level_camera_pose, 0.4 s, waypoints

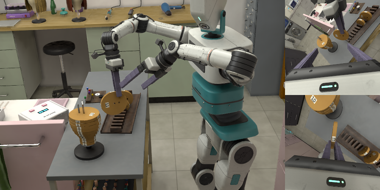R -156 773 1571, 8 97 -23, -35 24 91, 14. L -74 672 1440, -70 67 24, 62 40 68, 128. Base. Camera 994, -2 45 89, 100 6 0
R461693643508597477465524591014 L482668610430567524562540568128 B500500500

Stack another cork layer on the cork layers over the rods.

R461691639516593466443536574000 L482668610430567524571570510128
